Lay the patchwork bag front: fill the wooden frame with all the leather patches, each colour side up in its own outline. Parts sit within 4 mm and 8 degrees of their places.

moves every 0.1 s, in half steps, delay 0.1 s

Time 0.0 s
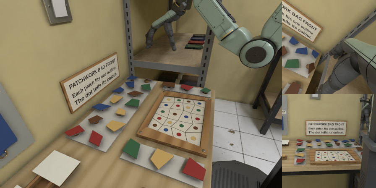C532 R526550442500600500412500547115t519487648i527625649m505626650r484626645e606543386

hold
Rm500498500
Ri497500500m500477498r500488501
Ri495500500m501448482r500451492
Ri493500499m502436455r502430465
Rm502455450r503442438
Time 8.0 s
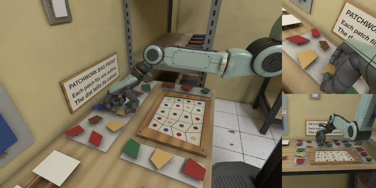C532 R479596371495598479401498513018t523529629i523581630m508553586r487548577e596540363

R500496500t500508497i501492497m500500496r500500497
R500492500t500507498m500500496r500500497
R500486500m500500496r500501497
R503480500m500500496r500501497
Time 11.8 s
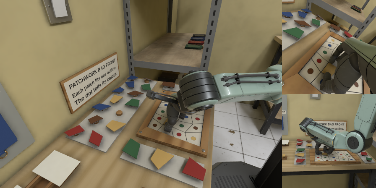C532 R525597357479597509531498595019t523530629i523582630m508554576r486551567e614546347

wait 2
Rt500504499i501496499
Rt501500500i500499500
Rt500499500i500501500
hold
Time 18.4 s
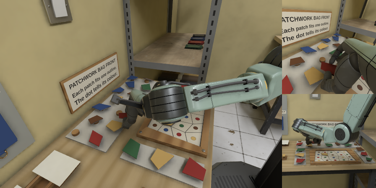C532 R493589358454586522519485597015t523533628i523580631m508554576r486552568e598541342

R601512520500556497500
R591514517500550497500
R564516512500536497500
R538518506501520496500
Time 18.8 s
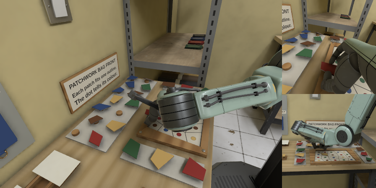C532 R514592362466586537554485583015t523533628i523580631m508554576r486552568e601542342

R516512505501510498500
Rt500505499i502491495
R500500500500502497500
hold
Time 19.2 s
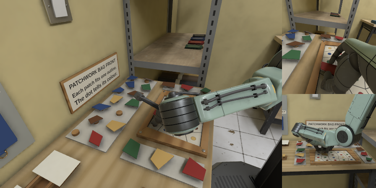C532 R517594363469586540559485579015t523533628i523580631m508554576r486552568e600542342

hold
R497504500499502502500
R497506500499506502500
R497506500499506502500
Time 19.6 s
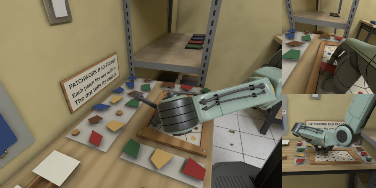C532 R517595363470587540560485578015t523532628i523580631m508554576r486552568e599541342

R497506500499506502500
R500506500499504502500
R500504500
hold
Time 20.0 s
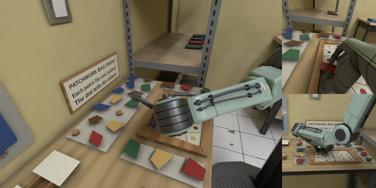C532 R517596363470587540563486576015t523532628i523580631m508554576r486552568e598541341

R500500500
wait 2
Rt500503500i501495498
Rt501500500i500499500
Rt500499500i500501500
